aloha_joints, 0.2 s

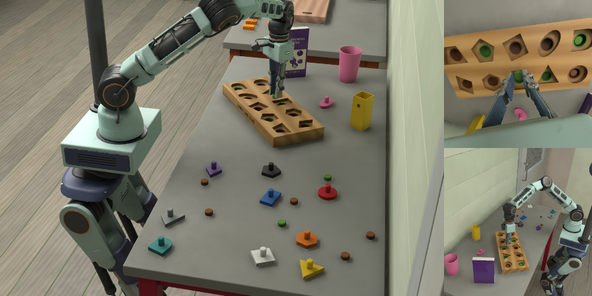R joints -13 50 54 81 -41 71 28, 429 406 995, 0 -1 -100, -69 72 -1, 21. Torso joints 378. Base. Camera 677 -1547 1949, -19 84 -52, 98 22 1
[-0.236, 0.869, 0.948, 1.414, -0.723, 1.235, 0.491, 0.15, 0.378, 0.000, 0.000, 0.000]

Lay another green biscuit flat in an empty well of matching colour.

[-0.362, 0.936, 0.951, 1.288, -0.755, 1.286, 0.548, 0.14, 0.377, 0.000, 0.000, 0.000]
